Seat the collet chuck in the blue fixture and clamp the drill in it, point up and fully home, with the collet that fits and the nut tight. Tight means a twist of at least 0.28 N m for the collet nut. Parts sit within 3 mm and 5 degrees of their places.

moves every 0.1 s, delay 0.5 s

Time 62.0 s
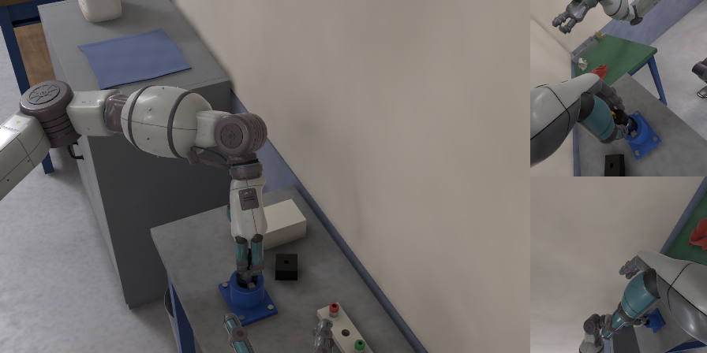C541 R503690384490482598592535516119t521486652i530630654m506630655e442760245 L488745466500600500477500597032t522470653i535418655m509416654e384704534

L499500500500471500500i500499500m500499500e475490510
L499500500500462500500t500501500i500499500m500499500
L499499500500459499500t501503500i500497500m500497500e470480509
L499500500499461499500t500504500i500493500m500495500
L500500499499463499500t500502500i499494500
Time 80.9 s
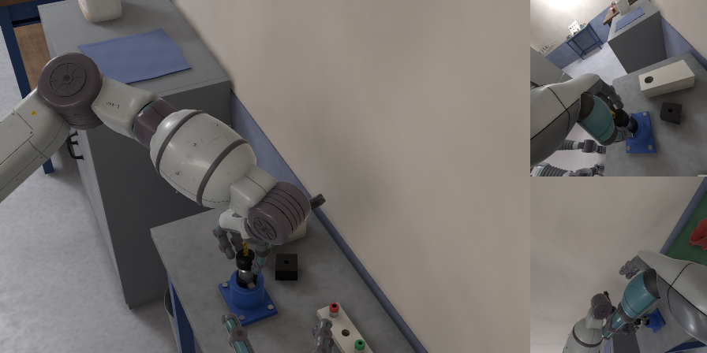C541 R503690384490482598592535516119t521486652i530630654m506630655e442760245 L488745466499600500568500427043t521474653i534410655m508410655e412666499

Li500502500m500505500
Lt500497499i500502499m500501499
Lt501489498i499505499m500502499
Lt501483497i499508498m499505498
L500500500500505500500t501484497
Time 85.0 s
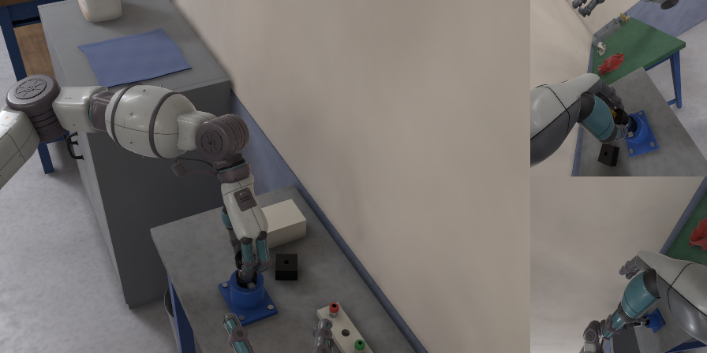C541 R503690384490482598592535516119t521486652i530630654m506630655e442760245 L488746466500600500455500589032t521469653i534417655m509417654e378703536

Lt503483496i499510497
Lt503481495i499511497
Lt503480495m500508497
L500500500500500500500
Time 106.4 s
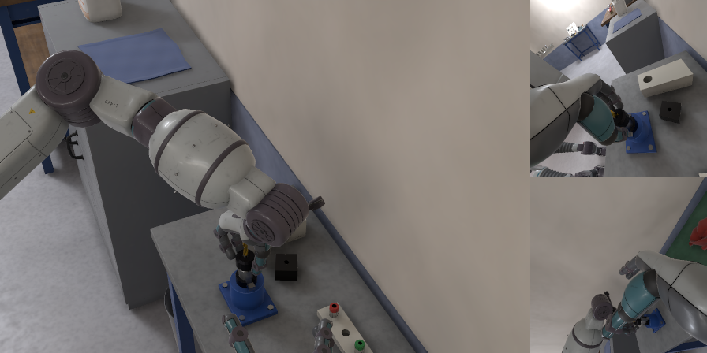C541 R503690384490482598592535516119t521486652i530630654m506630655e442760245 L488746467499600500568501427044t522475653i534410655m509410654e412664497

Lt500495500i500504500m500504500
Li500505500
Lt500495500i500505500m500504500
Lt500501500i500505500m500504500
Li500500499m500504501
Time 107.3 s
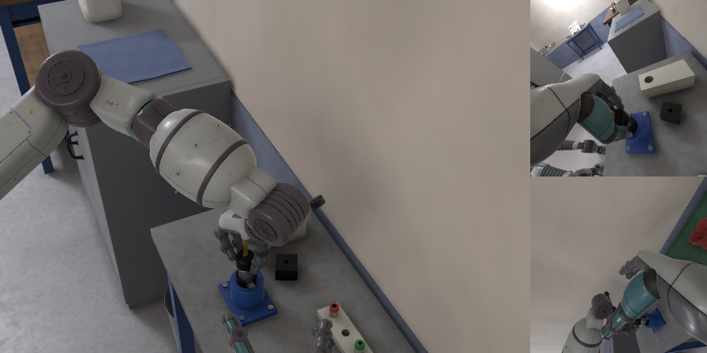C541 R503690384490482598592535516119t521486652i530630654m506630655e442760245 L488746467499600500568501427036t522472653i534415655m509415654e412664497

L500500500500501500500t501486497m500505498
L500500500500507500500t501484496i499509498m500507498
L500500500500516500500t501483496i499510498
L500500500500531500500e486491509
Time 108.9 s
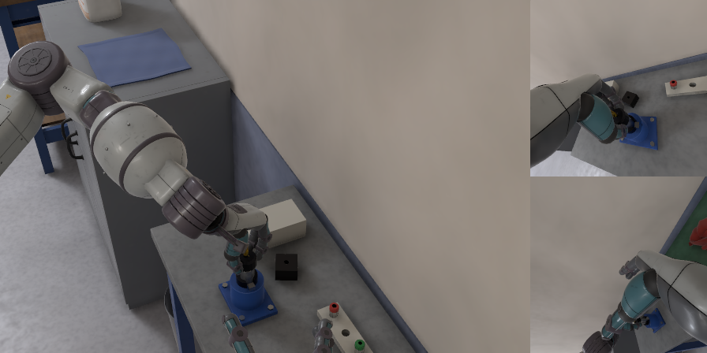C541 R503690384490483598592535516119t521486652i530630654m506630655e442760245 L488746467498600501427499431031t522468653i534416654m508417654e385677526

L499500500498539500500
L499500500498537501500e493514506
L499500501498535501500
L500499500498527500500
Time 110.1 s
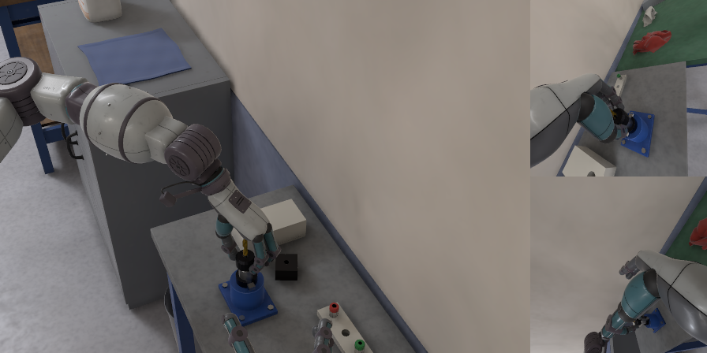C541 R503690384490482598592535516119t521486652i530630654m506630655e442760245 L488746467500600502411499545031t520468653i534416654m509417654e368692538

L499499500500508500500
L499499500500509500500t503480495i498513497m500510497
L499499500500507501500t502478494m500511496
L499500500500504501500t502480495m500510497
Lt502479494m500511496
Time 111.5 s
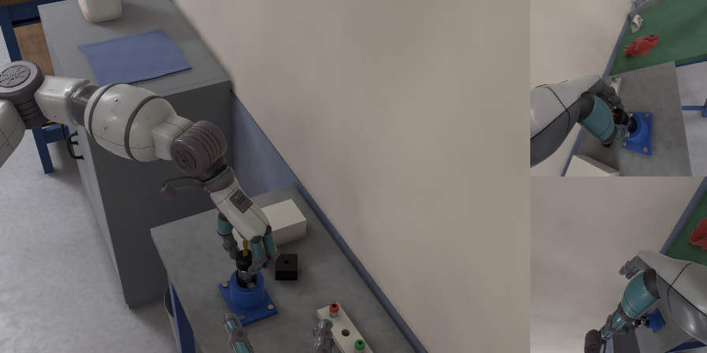C541 R503690384490482598592535516119t521486652i530630654m506630655e442760245 L488746467500600501419499558032t521469653i533416655m509417654e369695538

Lt501483496i499511497m500508497
Lt502480495i498512497m500509497
L499500500500501501500t502476493i498514496m500511496
L499500500500507501500
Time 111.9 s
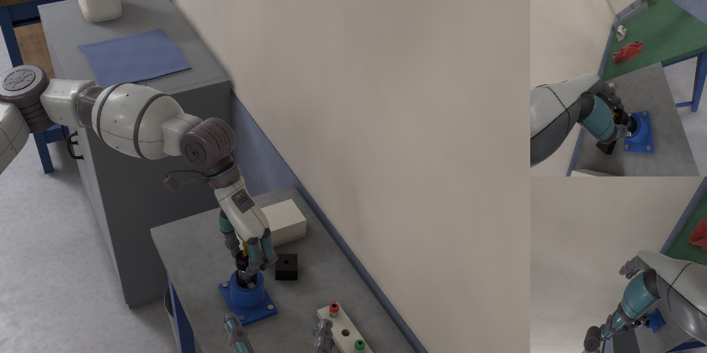C541 R503690384490482598592535516119t521486652i530630654m506630655e442760245 L488746467500600501430499571032t521469653i533416655m509417654e371697538

L499500500500513500500e508501497
L499500500500514500500
L499500500501512500500
L500500500501507501500
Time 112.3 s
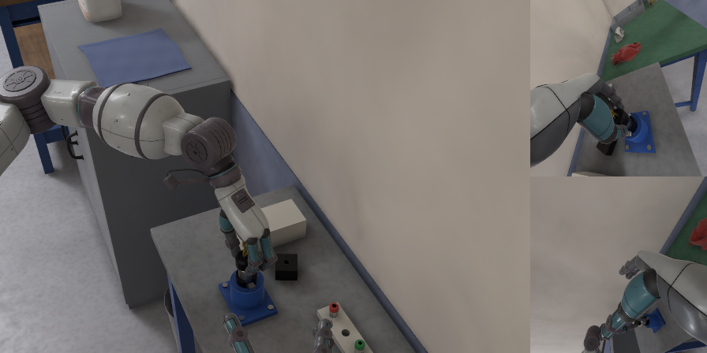C541 R503690384490482598592535516119t521486652i530630654m506630655e442760245 L488746467500600501431499572032t521469653i534416655m509417654e371697538

hold
L499500500
L499500500500500500500t502479495i498513497m500510497
L499500500500502500500t503477494i498514496m500511496
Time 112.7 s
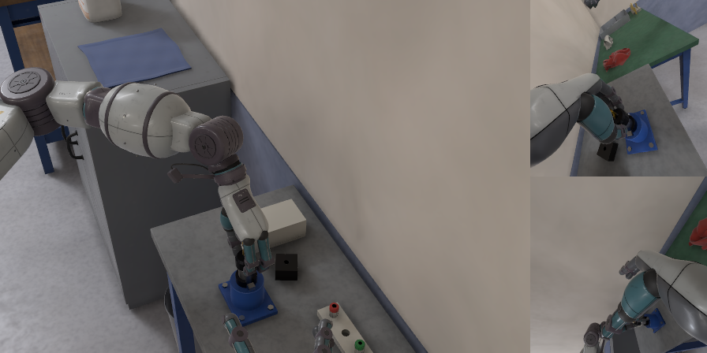C541 R503690384490482598592535516119t521486652i530630654m506630655e442760245 L488746467501600501444499583031t521469653i534416654m509417654e374699537

L499500500500509500500
L499500500500516501500
L499500500500518501500
L500500500500516501500t502479495i498512497m499510497
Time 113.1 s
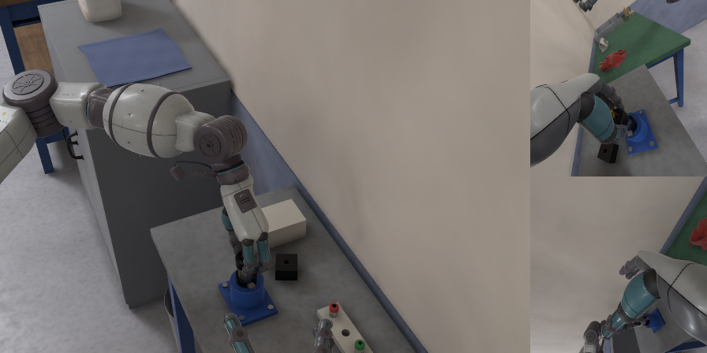C541 R503690384490482598592535516119t521486652i530630654m506630655e442760245 L488746467500600502446499584031t521469653i534417654m509417654e375699537

L499500500500510500500t502483496i498511497m500508497
Lt502484497i498510498m500507498
Lt502483496i498511497m500508497
Lt502480495i498512497m500509497
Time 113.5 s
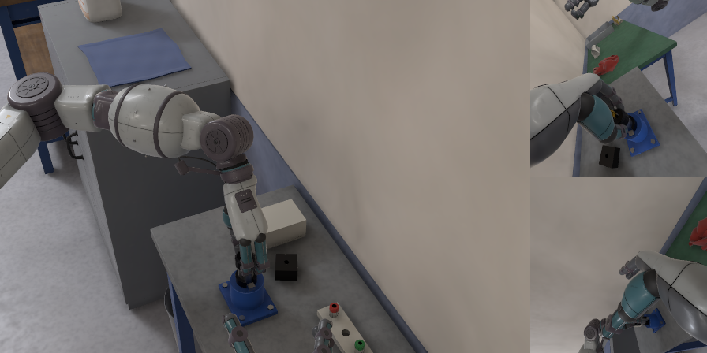C541 R503690384490482598592535516119t521486652i530630654m506630655e442760245 L488746467500600501463499593031t521469653i534417654m509417654e379701535

Lt503477494i498513497m500510497
Lt502482495i499510497m500508497
L499500500501499501500t501494499i500504499m500503499
L499500500501496501500t500501500i500499500m500499500e499495500
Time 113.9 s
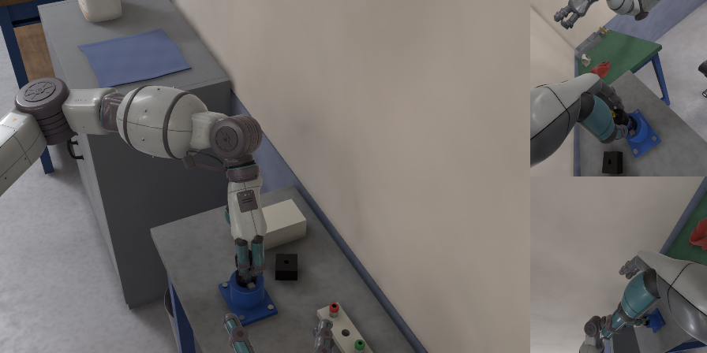C541 R503690384490482598592535516119t521486652i530630654m506630655e442760245 L488746467500600501471499596032t521470653i534417655m509417654e381703535

L499500500500489500500
L499500500500481499500t500501500i499499500m500499500
L499500500500472499500i500499500m500499500e477488508
L500500500500464499500t501502500i500497500m500498500
L500499500500461499500t501504500i500495500m500497500
L500499500499461499500i500496500m500497499e481480503
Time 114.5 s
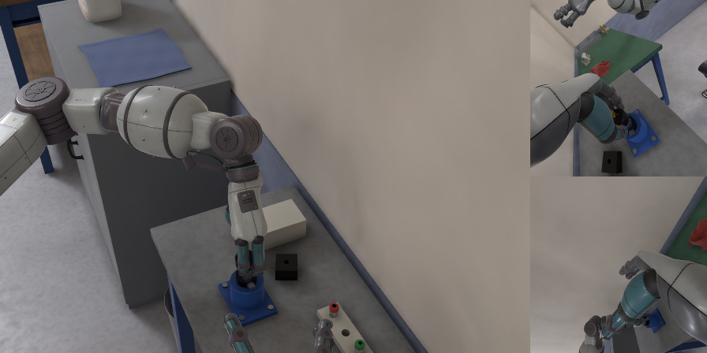C541 R504690384490482598592535516119t521486652i530630654m506630655e442760245 L488746466499600502468498595035t520471653i534415655m509416654e380701535

L500499499499462498500t500502500i500498500m500498500
L500499499500462498500
L500500499501463498500t500499500e502500499
L500500499501462498500e510516500
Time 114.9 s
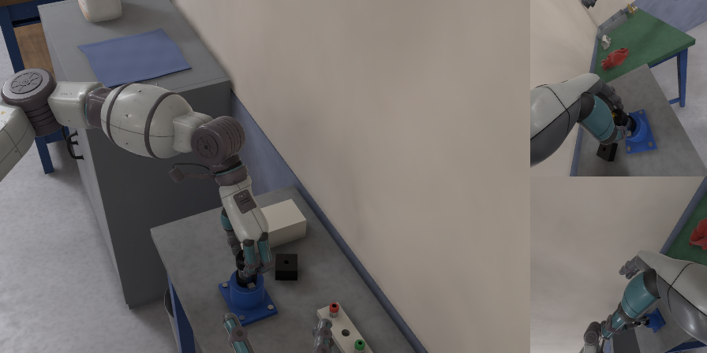C541 R503690384490482598592535516119t521486652i530630654m506630655e442760245 L488746467499600502432498573039t521473653i534413655m509413654e371696538

L501501500500460499500
L501499500500457499500
L501498499501453499500
L501499497501450499500e540482477
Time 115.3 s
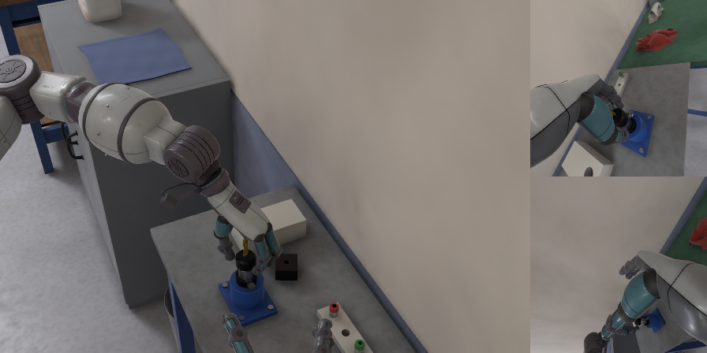C541 R503690384490482598592535516119t521486652i530630654m506630655e442760245 L488746467499600501404498527045t521475653i534410655m509410654e368690538

L502500498501448499500
L502500499502447500500e549485468
L501499499502448500500e547480464
L501499498502448500500e542468459
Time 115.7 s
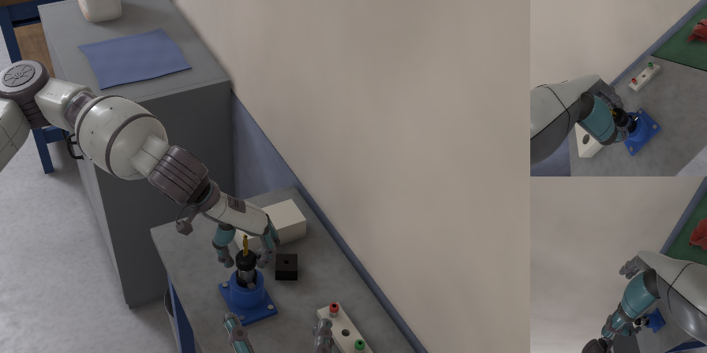C541 R503690384490483598592535516119t521486652i530630654m506630655e442760245 L488747467499600500405499469044t521475653i534410655m509410654e377691535

L501498499502455500500e533466461
L501498499502468500500e522473470
L500499500501481500500e512484482
L500499501
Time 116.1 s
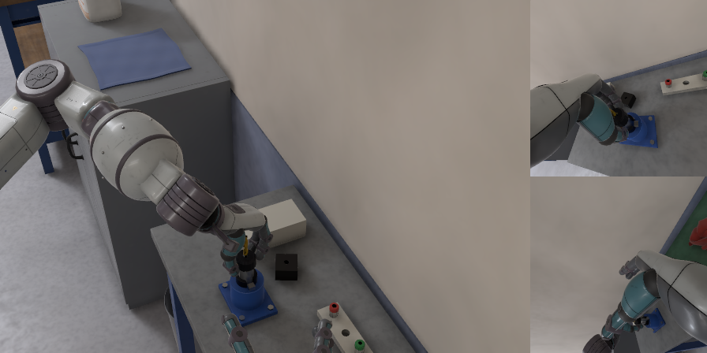C541 R503690384490482598592535516119t521486652i530630654m506630655e442760245 L488747466500600500451500413044t521475653i534410655m509410654e395685523

hold
L500499500501500501500
hold
hold
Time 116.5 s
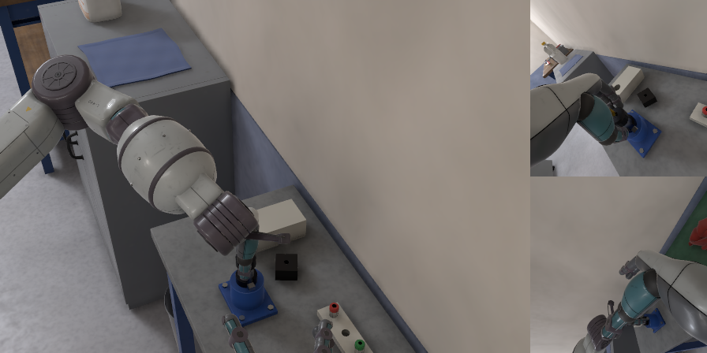C541 R503690384490482598592535516119t521486652i530630654m506630655e442760245 L488746466500600501504501400044t521475653i534410655m509410654e404675511

Lt500496500i500504500m500503500
Lt500495500i500505500m500505500
Lt500495500i500505500
Lt500496500i500500499m500499500
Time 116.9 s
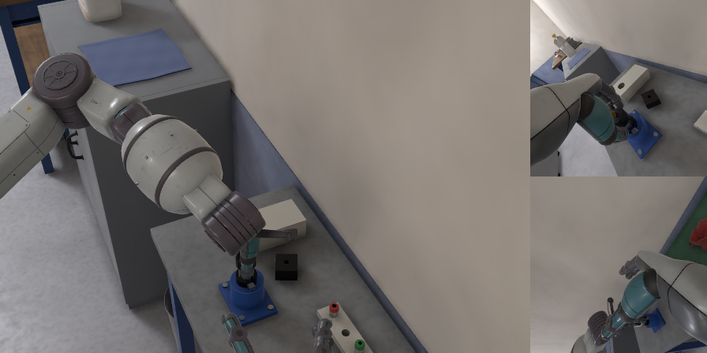C541 R503690384490482598592535516119t521486652i530630654m506630655e442760245 L488746466500600502508502400044t521475653i534410655m509410654e405674511

Lt500500499i500502500m500501500
Lt501491498i499506499m500505498
Lt501482496i499512498m500511497
Lt502476494i498514497m499513496
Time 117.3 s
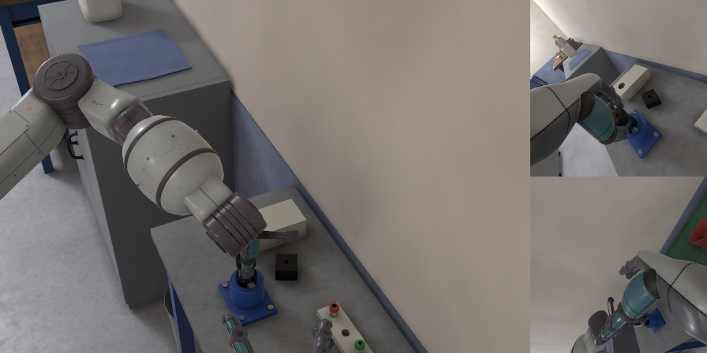C541 R503690384490482598592535516119t521486652i530630654m506630655e442760245 L488746466499600502508502400037t521471653i534413655m509413655e405674511

L500500500500505500500
L500500500500514500500t502476493i498514496m500513496
L500500500500527500500m500512496e481498515
L500501500499541500500
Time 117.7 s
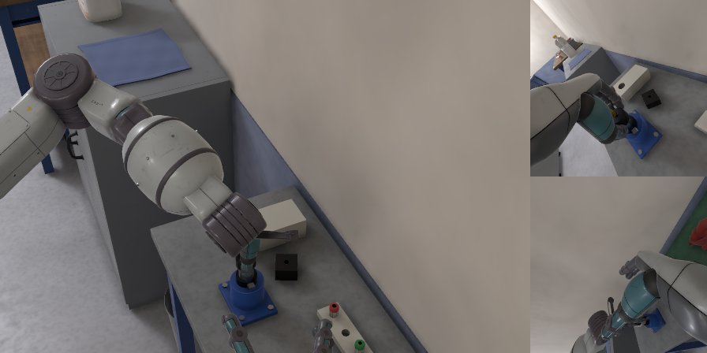C541 R503690384490482598592535516119t521486652i530630654m506630655e442760245 L488746466499600502508502400033t522468653i534414655m509414654e405674511

L499501500499551500500e459505532
L499501500499554500500
L499500500500550500500e456515533
L499500500499542499500
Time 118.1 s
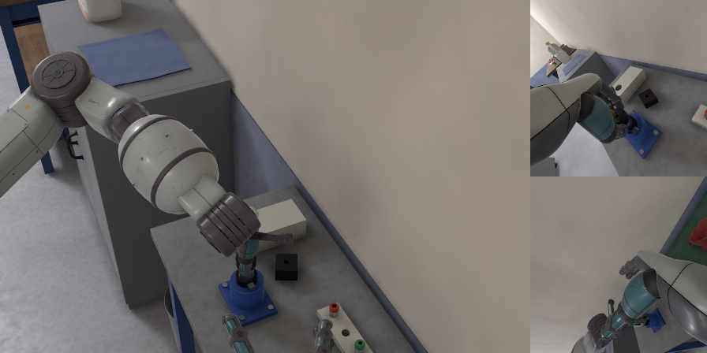C541 R503690384490482598592535516119t521486652i530630654m506630655e442760245 L488746466499600502488502401032t521468653i534415655m509415654e401674514

L500500500499537499500e467515522
L500500499499535500500
L500500499499530500500
L500500500500500500500e500500500
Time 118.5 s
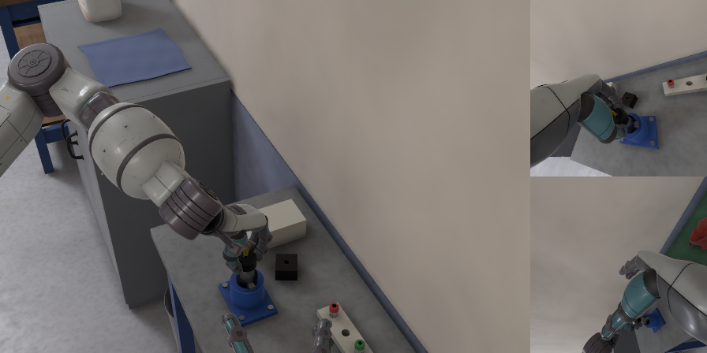C541 R503690384490483598592535516119t521486652i530630654m506630655e442760245 L488746466499600503425501433032t522468653i534415655m508415654e385677526

L500500499t497476493i499515496
hold
hold
hold
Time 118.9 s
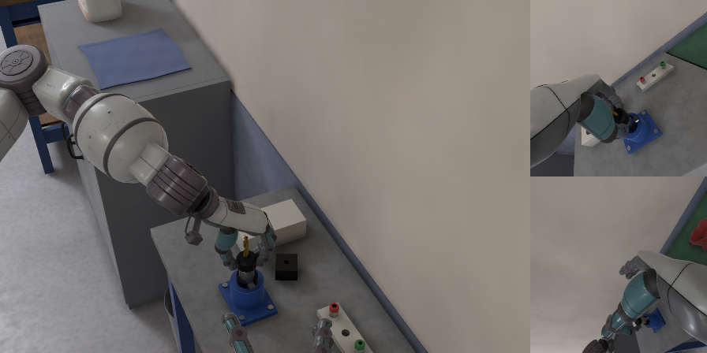C541 R503690384490483598592535516119t521486652i530630654m506630655e442760245 L488746466499600503403500476032t525468653i533414655m508416654e374683534

hold
hold
L500500499500506500500
L500500500500511500500
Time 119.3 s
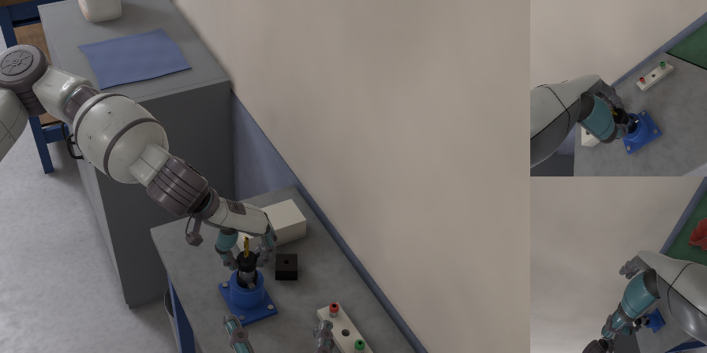C541 R503690384490482598592535516119t521486652i530630654m506630655e442760245 L488746466499600503406500467032t523468653i534415654m508416654e376682532

L500500500500511500500
L500500500500509500500t497476493
L500500499500506500500
hold
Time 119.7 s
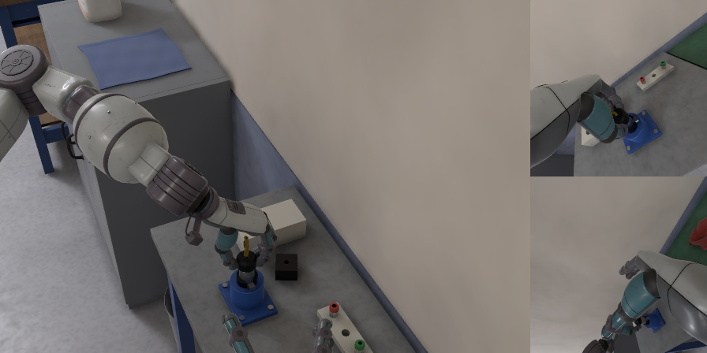C541 R503690384490482598592535516119t521486652i530630654m506630655e442760245 L488746466499600503405500469032t523468653i534415654m508416654e375682533

hold
Lt495476493
Lt496482495i499511497m501508497
L501499499500501500500t498494498i500504499m500503499
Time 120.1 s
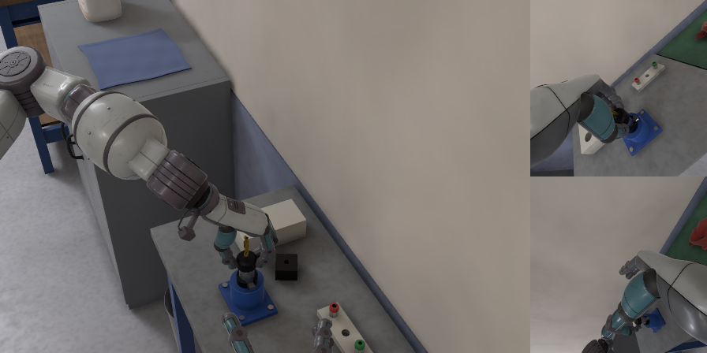C541 R503690384490482598592535516119t521486652i530630654m506630655e442760245 L488746466499600504402500480032t525468653i534414654m508416654e373684534

L501499499500500500500t500501500i500499500m500499500
hold
L501498499i500499500m500499500
L501492499t500500499i500499500
L500484499t500502500i500497500m500497500
L500475500t499507500i500494500m500493500e499499500
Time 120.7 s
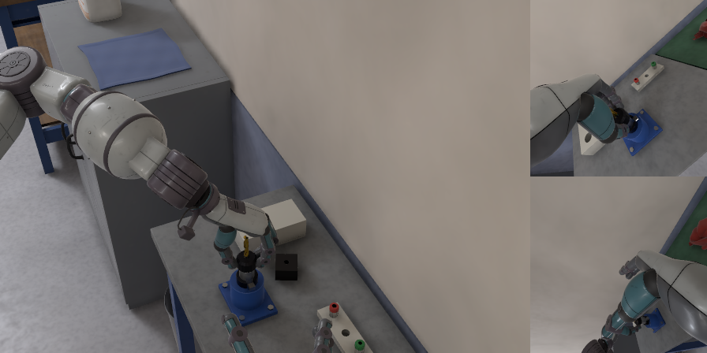C541 R503690384490482598592535516119t521486652i530630654m506630655e442760245 L488746466499600504402500480034t525470653i534414654m508416654e373684534

L500467501t498510500i500491500m501489500e499499500
L500460501t498511500i500489500m501489500e501494497
L500455500500500499500t498510500i500489500m501490500e501498499
L496461498502500495500i500494500e495501503
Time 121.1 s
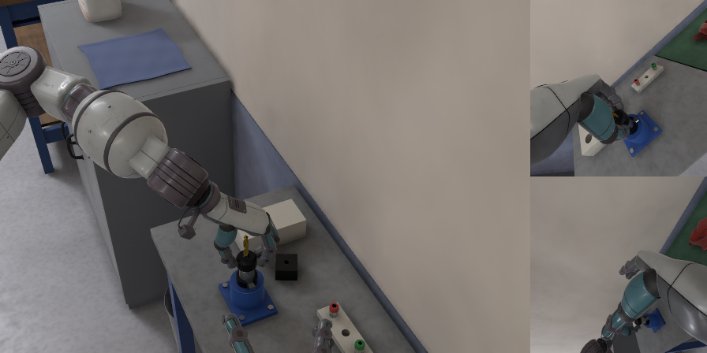C541 R503690384490482598592535516119t521486652i530630654m506630655e442760245 L489743466500600504402500481038t525471653i534412655m508413654e373683534

L492470499503500489500t499504500e487501505
L486476498504500485500
L481480496504500484500e477509511
L475484494503500484500e478516511
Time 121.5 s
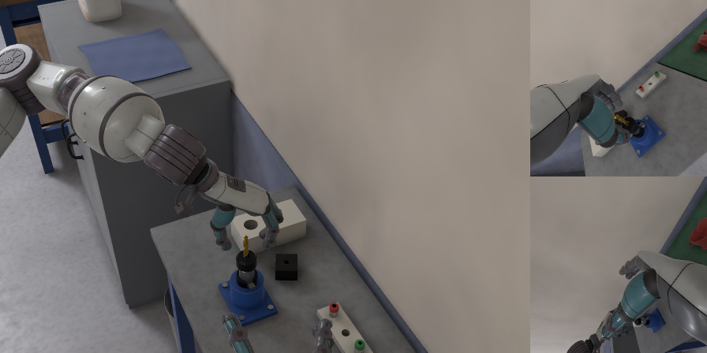C541 R503690384490482598592535516119t521486652i530630654m506630655e442760245 L489727466500600503402501481063t523483653i534399655m509400654e373682534

L473487493503500485500e476516512
L473492493503500486500e476510509
L476495494503500488500
L481498495502500492500
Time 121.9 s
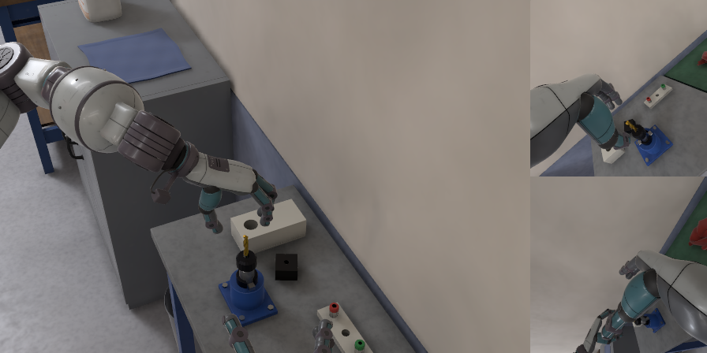C541 R503689384490482598592535516119t521486652i530630654m506630655e442760245 L484716465519598509404520481069t522487653i534397655m509397654e366683537

L487500497501500495500
L494501498
L499501500500500499500
hold
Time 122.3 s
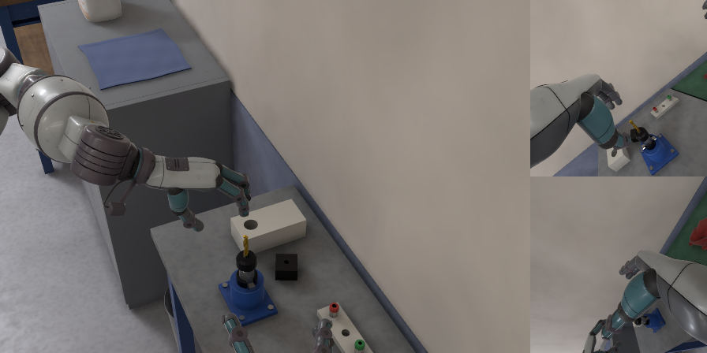C541 R503690384490482598592535516119t521486652i530630654m506630655e442760245 L474711463539591513410541483069t522487653i534397655m509397654e356688541

hold
hold
hold
hold
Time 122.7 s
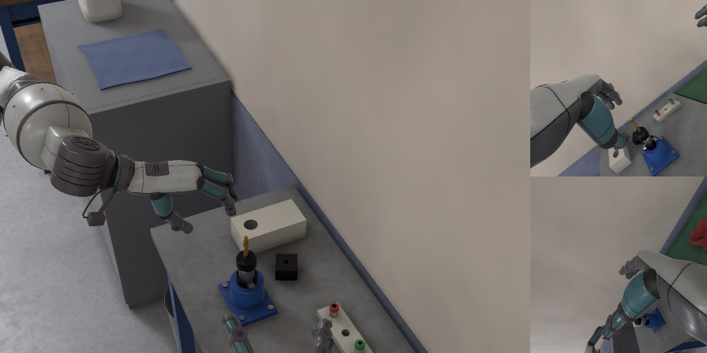C541 R503690384490482598592535516119t521486652i530630654m506630655e442760245 L471711462544589514413546483069t522487653i534397655m509397654e353690542

hold
hold
hold
hold
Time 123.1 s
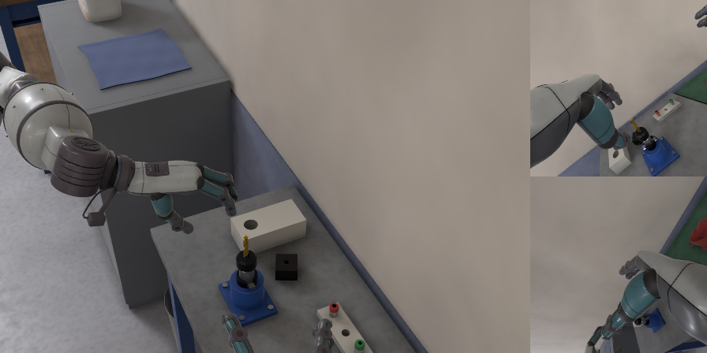C541 R503690384490482598592535516119t521486652i530630654m506630655e442760245 L471711462544589514413546483069t522487653i534397655m509397654e353690542

hold
hold
hold
hold
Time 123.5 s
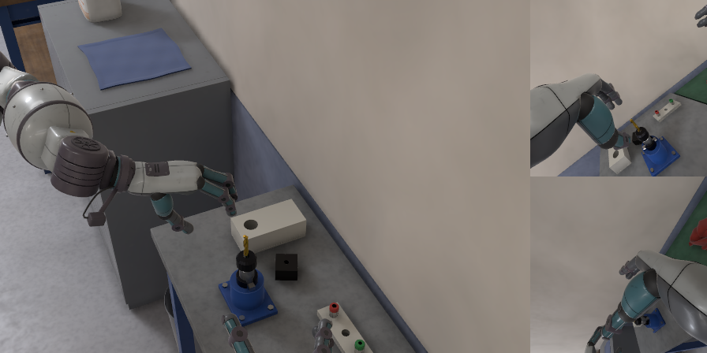C541 R503690384490482598592535516119t521486652i530630654m506630655e442760245 L471711462544589514413546483069t522487653i534397655m509397654e353690542

done
